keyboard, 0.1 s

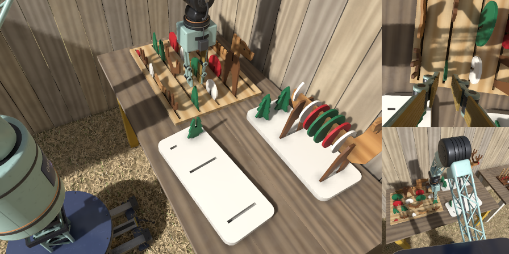R 26 716 866, 0 100 0, 89 0 45, 30. Base. Camera 875, 1 76 65, 100 -1 0

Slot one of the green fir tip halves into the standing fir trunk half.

> d1 f5
